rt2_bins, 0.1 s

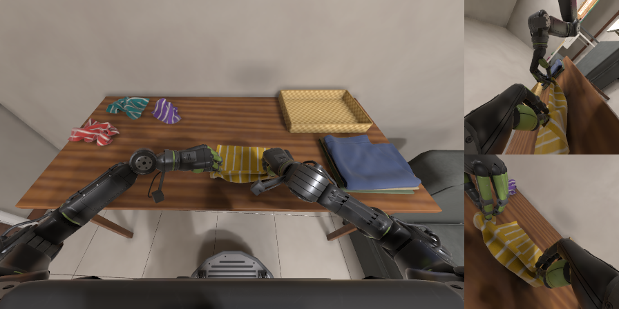R 408 -121 870, 23 0 -97, 95 23 23, 0, tips 15 43 122, 21 55 125, 4 55 124, -12 50 122, -27 52 109. L 410 54 872, 29 -46 -84, -6 87 -50, 0, tips 14 -43 124, 23 -53 126, 4 -52 124, -12 -47 121, -28 -49 109. Base. Head 0 52. Camera 96 0 1352, 62 0 -79, 0 -100 0

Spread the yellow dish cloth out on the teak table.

0 131 126 124 128 128 126 255 128 128 128 128 128 128 128 128 128 128 128 128 128 128 128 132 127 124 131 131 126 255 128 128 128 128 128 128 128 128 128 128 128 128 128 128 128 128 128 128 128 128
